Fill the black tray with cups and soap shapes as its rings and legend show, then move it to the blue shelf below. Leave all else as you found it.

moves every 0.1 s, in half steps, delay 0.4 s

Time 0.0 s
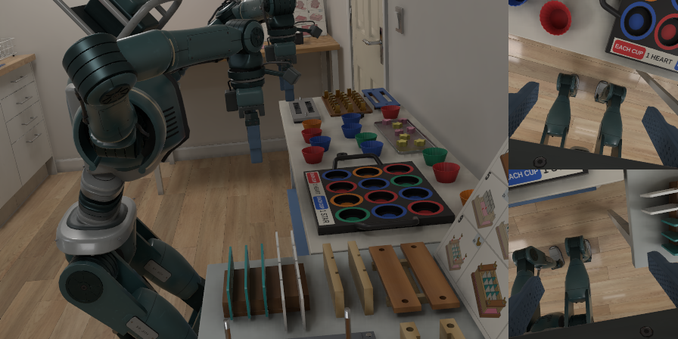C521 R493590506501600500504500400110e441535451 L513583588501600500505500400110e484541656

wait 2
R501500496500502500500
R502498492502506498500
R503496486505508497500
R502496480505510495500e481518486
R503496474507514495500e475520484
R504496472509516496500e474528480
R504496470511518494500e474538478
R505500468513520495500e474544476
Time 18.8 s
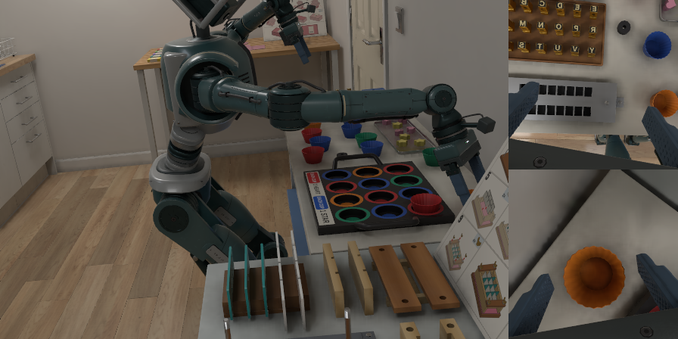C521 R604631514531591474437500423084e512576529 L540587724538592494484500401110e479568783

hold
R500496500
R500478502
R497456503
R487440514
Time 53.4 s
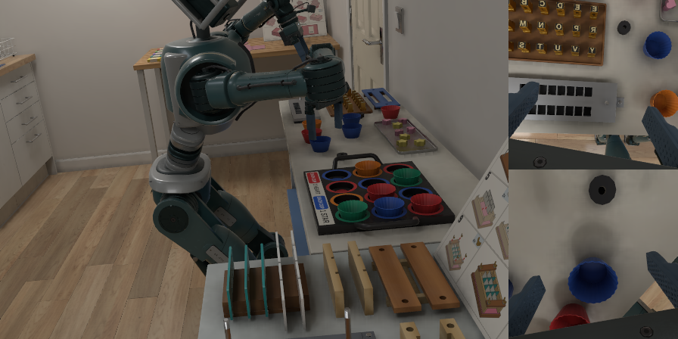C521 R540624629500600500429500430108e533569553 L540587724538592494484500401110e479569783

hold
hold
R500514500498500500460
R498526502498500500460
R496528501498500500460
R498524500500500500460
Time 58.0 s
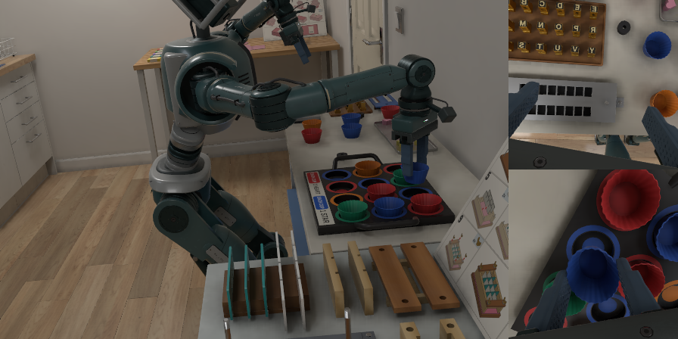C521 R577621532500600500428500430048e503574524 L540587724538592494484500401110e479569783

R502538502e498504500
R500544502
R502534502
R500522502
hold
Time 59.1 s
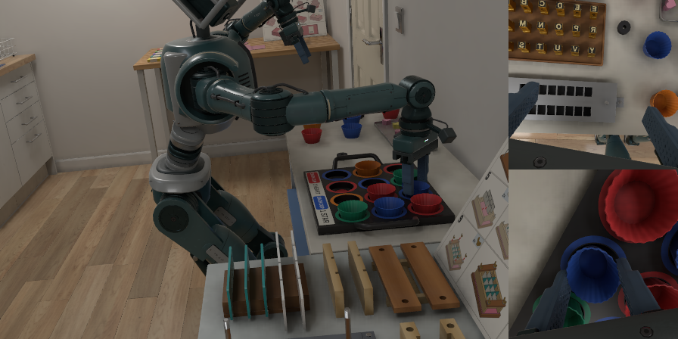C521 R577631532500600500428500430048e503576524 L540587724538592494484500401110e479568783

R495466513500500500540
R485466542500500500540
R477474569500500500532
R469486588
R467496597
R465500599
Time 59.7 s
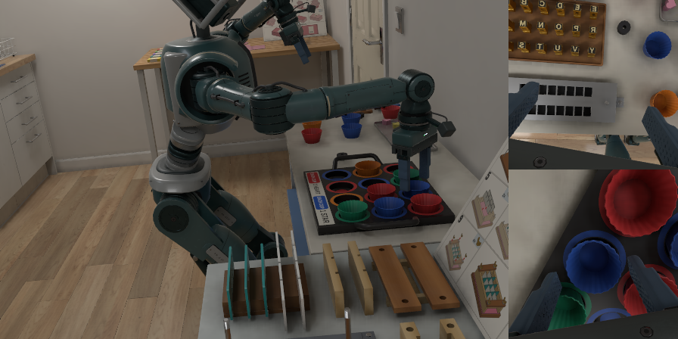C521 R577627534500600500428500430076e503575523 L540587724538592494484500401110e479568783

R465500599e511490506
R465500599e518490510
R467500599
R467500599
R467500599
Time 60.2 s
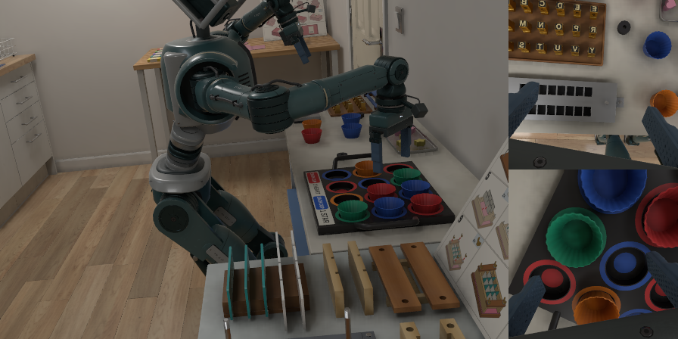C521 R569623557501600500428500430108e502574523 L540587724538592494484500401110e479568783

R467500597
R467502597
R465502599
R465500599500500500500
R467498599e557486557
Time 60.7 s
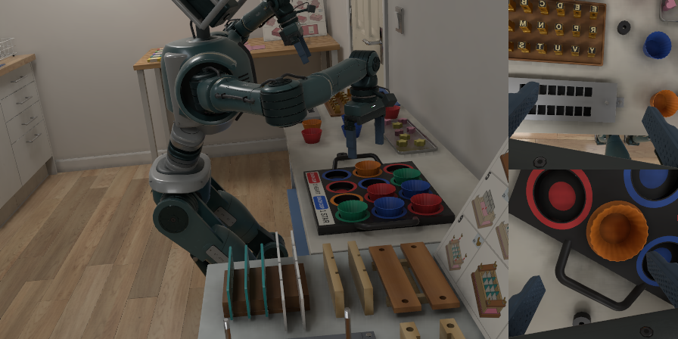C521 R560623584501600500428500430108e510573528 L540587724538592494484500401110e479569783

R467500599
R467500597
R467500597
R467500599
R467500599
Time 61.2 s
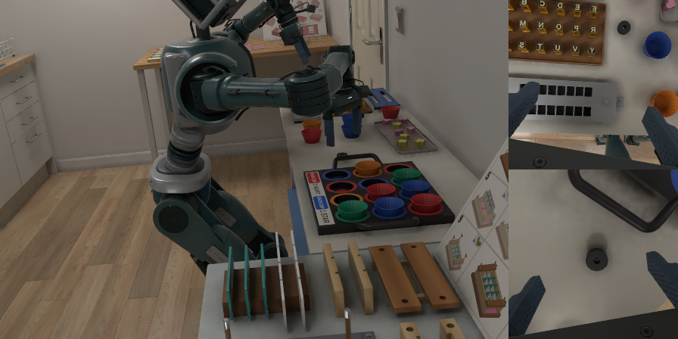C521 R550623611501600500428500430108e525571541 L540587724538592494484500401110e479569783

R467502597
R468506591
R474512572
R483516550e511502553
R493512525e505500526
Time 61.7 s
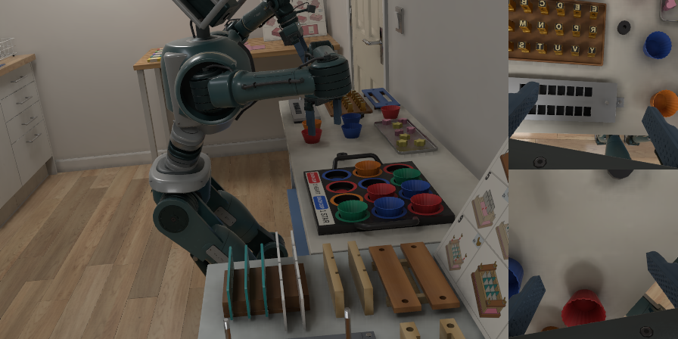C521 R541623638501600500428500430108e539569563 L540587724538592494484500401110e479569783

R498504508e501498506
hold
hold
hold
hold
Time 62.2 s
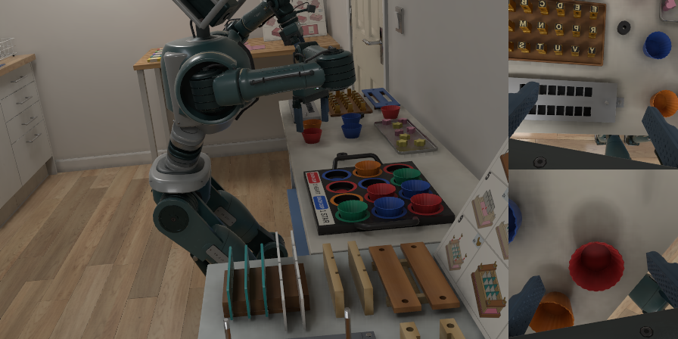C521 R535626655501600500428500430108e543570581 L540587724538592494484500401110e479568783

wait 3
R494514499500500502460
R492528498500500502460
R494530499500500502460
R498522500500500500460
R500514500500500500463
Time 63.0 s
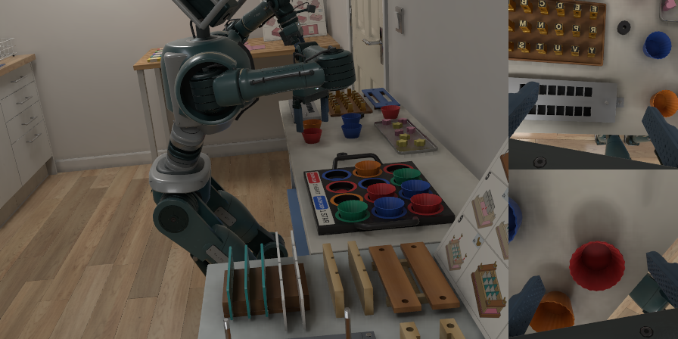C521 R535626655501600500428501430107e543569580 L540587724538592494484500401110e479569783

hold
R500500500
hold
hold
R500496500
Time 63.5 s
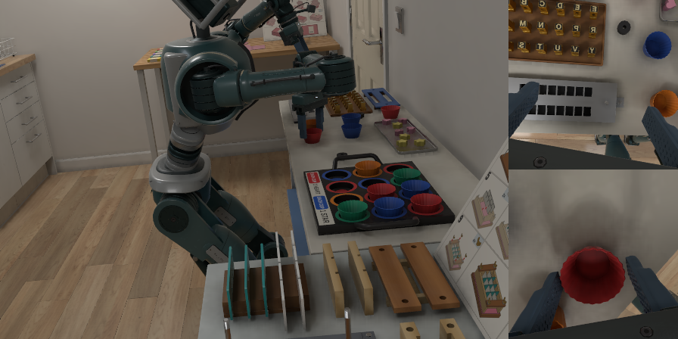C521 R534632655499600500428500430063e544573580 L540587724538592494484500401110e479569783

R502474498
R503450495
R513438476498500500496
R524438452
R538456426
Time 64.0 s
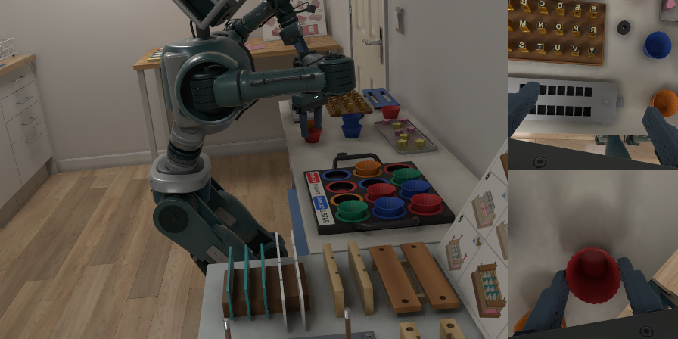C521 R534631655499600500429500430052e544573580 L540587724538592494484500401110e479569783

R546480410
R549494404
R549500404
R549500402500500500500
R551500403e453504425
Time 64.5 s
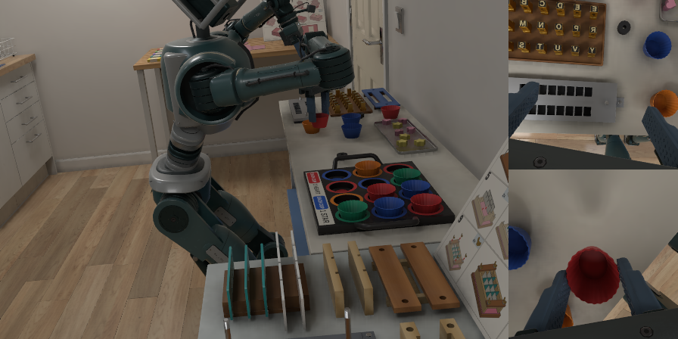C521 R541617642500600500428500430050e541566570 L540587724538592494484500401110e479569783

R551500403
R551500404
R549500404
R551500403
R551500403
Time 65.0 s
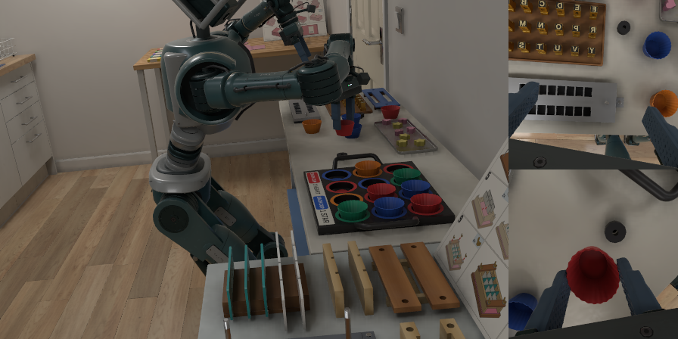C521 R554617616500600500429500430049e530569548 L540587724538592494484500401110e479569783

R551500404
R549504404
R546510410
R537520430
R526526454
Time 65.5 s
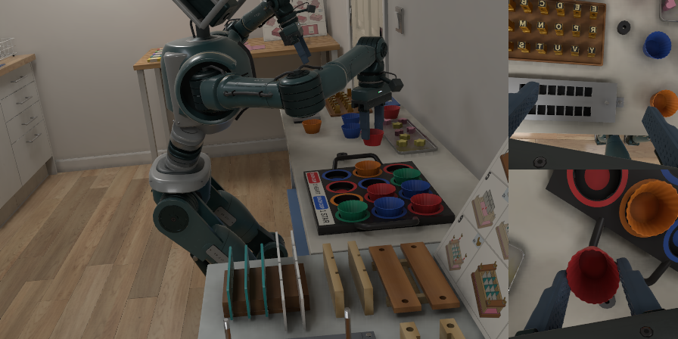C521 R568617589499600500428499430049e519571535 L540587724538592494484500401110e479569783

R511518478
hold
hold
R502500502
R502504500
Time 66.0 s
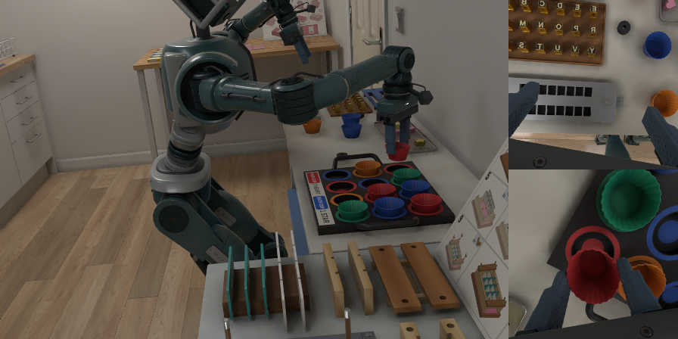C521 R578622570499600499428499430049e515573531 L540587724538592494484500401110e479568783

R502520502502500498500e500498500
R501536504
R501542504
R500538502
R500522502
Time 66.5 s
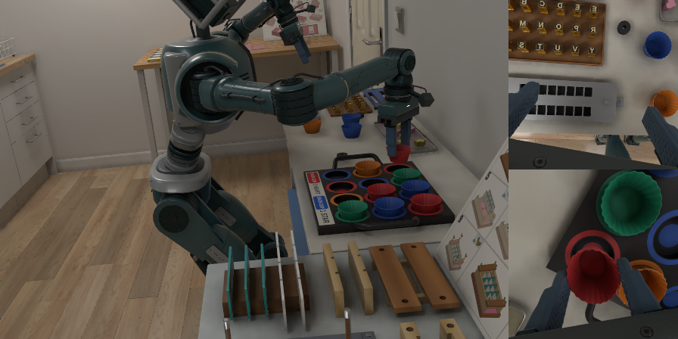C521 R578623570500600499428499430049e515574531 L540587724538592494484500401110e479568783

hold
R500500500
hold
R500498500500500500540
R500496500500500500540
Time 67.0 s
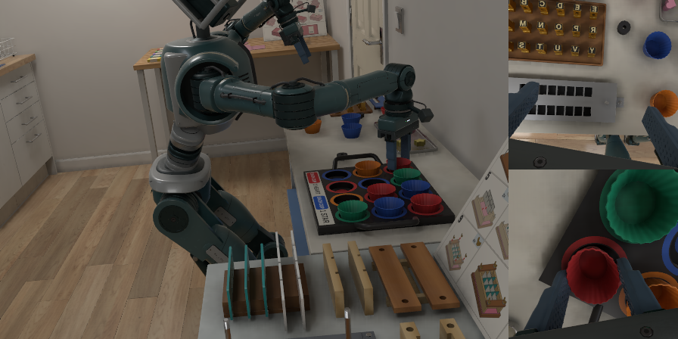C521 R578631571500600500429500430049e515576531 L540587724538592494484500401110e479569783

R500492500500500500540
R499478504500500500540
R497464516500500500540
R492466547
R490476578
R488486598
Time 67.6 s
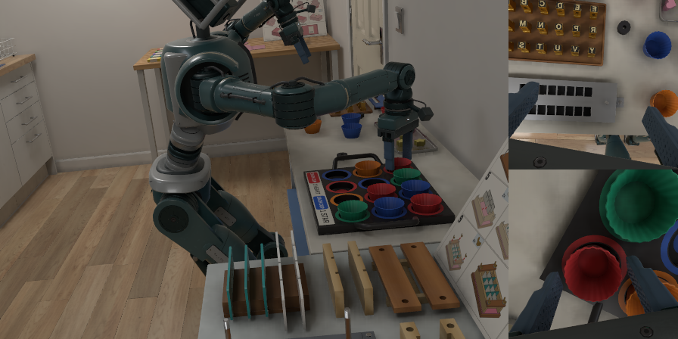C521 R578630571500600500428500430073e515576531 L540587724538592494484500401110e479569783

R486496605
R485500607
R485500607
R484500607e547494559
R484500607e544492562
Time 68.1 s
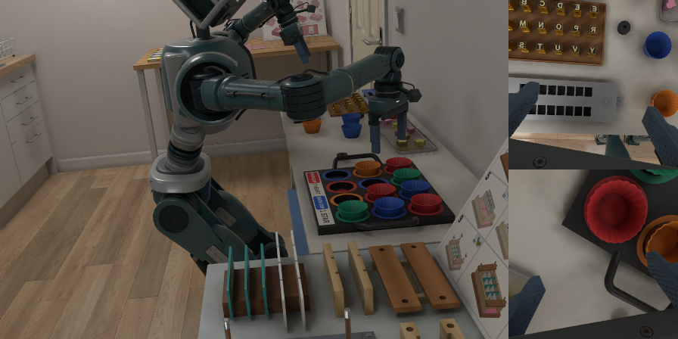C521 R576623589500600500429500430108e520573536 L540587724538592494484500401110e479569783

R485500607e542490570
R485500607
R485500609
R485498607
R486502605
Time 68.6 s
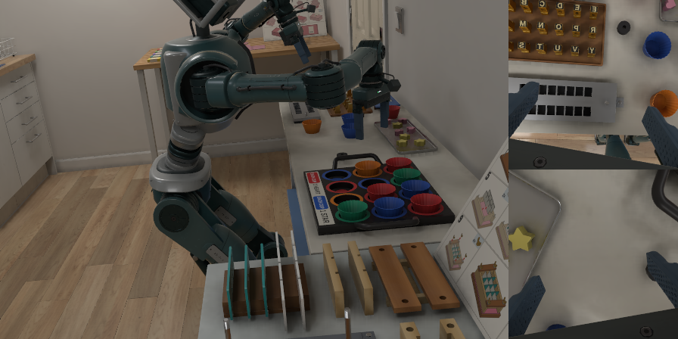C521 R571623618500600500429500430108e533572551 L540587724538592494484500401110e479568783

R487506601
R489512581
R492516558
R496512528
R498504508
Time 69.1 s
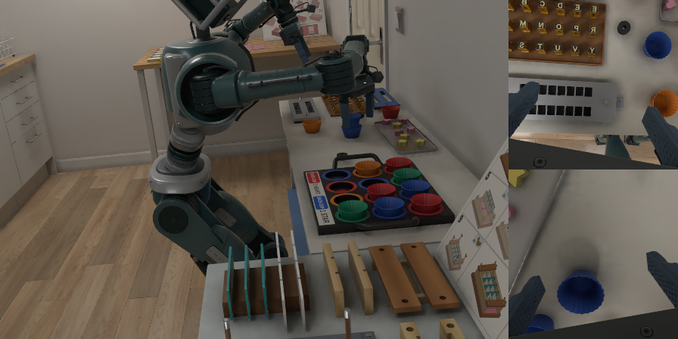C521 R567623647500600500428500430108e542571574 L540587724538592494484500401110e479569783

R500500500
hold
R500502500500498500460
R497514497500498500460
R493528494500500502460
R495530497500500502460
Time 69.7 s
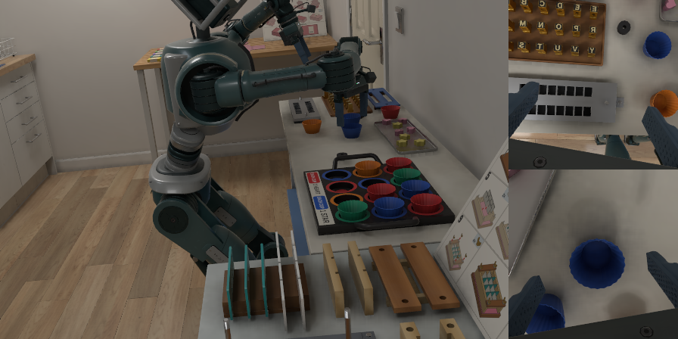C521 R566626658500600500428501430108e544572586 L540587724538592494484500401110e479569783

R498524500500500500462
R500514500
hold
hold
hold
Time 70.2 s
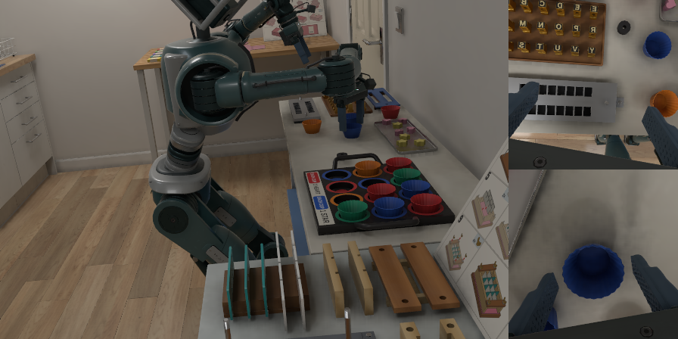C521 R565631657500600500429500430073e544575585 L540587724538592494484500401110e479569783

hold
R500498500500500500493
R500476500
R501450494
R500436473
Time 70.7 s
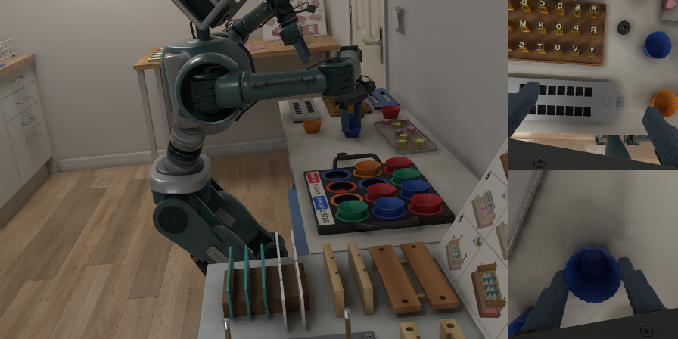C521 R565632657500600500429500430052e544576585 L540587724538592494484500401110e479569783

R497438448500500500490
R495458419
R495482425
R498496463500500500503
hold
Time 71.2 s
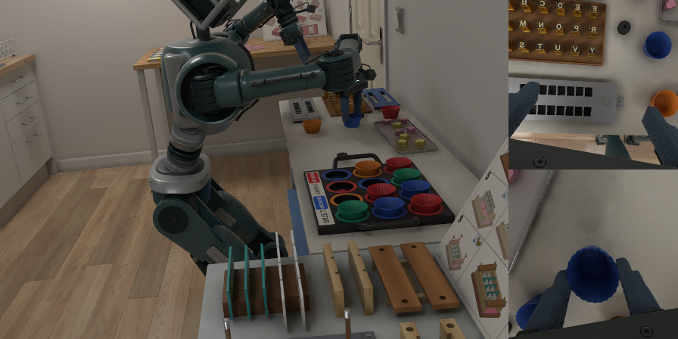C521 R565621653500600500429500430048e544571583 L540587724538592494484500401110e479569783

hold
hold
hold
R500500500
hold
